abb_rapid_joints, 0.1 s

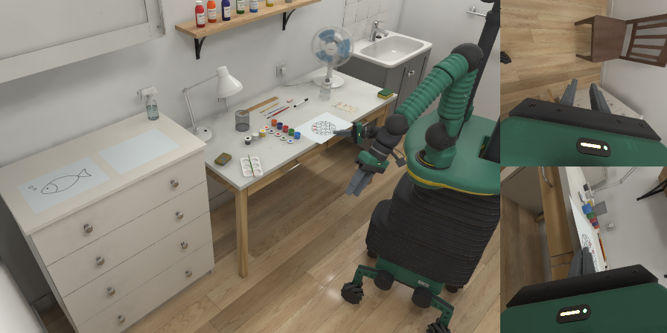R joints 89 133 57 99 -67 -16 28, 599 -211 8, 94 27 -21, 23 -6 97, 2. L joints 32 -3 -33 130 4 23 81, 245 573 328, 25 43 -87, 44 75 49, 29. Torso joints 657. Base. Camera -16 1617 1230, 43 -66 -61, -84 -54 -1
T_ROB_R: MoveAbsJ [88.8,133.1,56.9,98.5,-67.2,-15.7,27.9], vmax, fine, tool0;
T_ROB_R: g_MoveTo 1.6;
T_ROB_L: MoveAbsJ [31.8,-2.7,-33.4,130.2,3.8,22.5,81.1], vmax, fine, tool0;
T_ROB_L: g_MoveTo 29.5;
Set_torso [656.9];
Set_base [0.0,0.0,0.0];

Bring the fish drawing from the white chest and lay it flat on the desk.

T_ROB_R: MoveAbsJ [88.3,132.3,56.8,99.1,-65.9,-16.4,27.4], vmax, fine, tool0;
T_ROB_R: g_MoveTo 0.2;
Set_base [-0.2,0.0,0.0];
